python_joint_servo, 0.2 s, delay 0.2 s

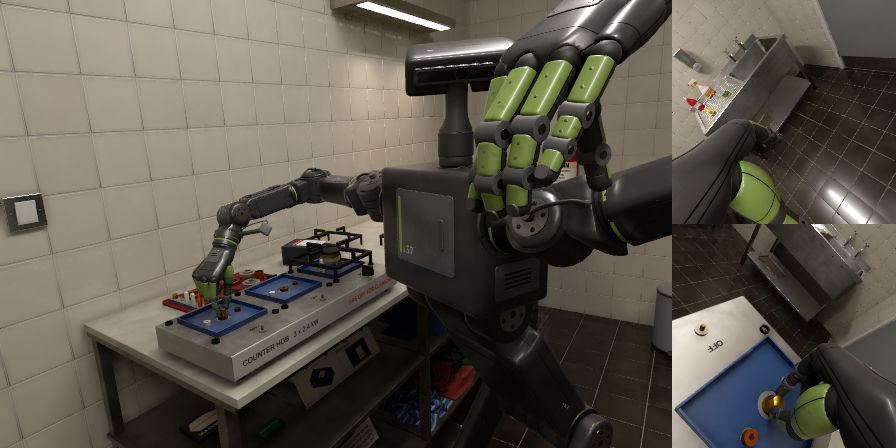R joints 63 90 -69 113 100 -48 -22, 408 -361 959, 1 0 -100, 77 64 1, 4, tips 15 33 125, 16 59 126, 6 45 65, -10 42 57, -22 41 52. L joints 27 114 16 101 114 -90 16, 325 427 1301, 0 0 -100, -100 0 0, 96, tips 15 12 123, 21 -106 124, 4 -106 125, -13 -107 122, -28 -104 102. Torso joints 430. Base. Camera 598 635 1350, -44 -87 -21, -88 46 -6
right.servo_j([1.096, 1.569, -1.212, 1.976, 1.748, -0.844, -0.377])
right.gripper.move(0.004)
right.move_thumb(0.015, 0.033, 0.125)
right.move_index(0.016, 0.059, 0.126)
right.move_middle(0.006, 0.045, 0.065)
right.move_ring(-0.010, 0.042, 0.057)
right.move_little(-0.022, 0.041, 0.052)
left.servo_j([0.468, 1.997, 0.272, 1.755, 1.998, -1.566, 0.280])
left.gripper.move(0.096)
left.move_thumb(0.015, 0.012, 0.123)
left.move_index(0.021, -0.106, 0.124)
left.move_middle(0.004, -0.106, 0.125)
left.move_ring(-0.013, -0.107, 0.122)
left.move_little(-0.028, -0.104, 0.102)
torso.move(0.430)
base.move(0.000, 0.000, 0.000)

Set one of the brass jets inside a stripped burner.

right.servo_j([1.096, 1.572, -1.212, 1.979, 1.749, -0.844, -0.377])
right.gripper.move(0.011)
right.move_thumb(0.011, 0.029, 0.125)
right.move_index(0.019, 0.064, 0.126)
right.move_middle(0.006, 0.045, 0.068)
right.move_ring(-0.010, 0.041, 0.059)
right.move_little(-0.022, 0.040, 0.055)
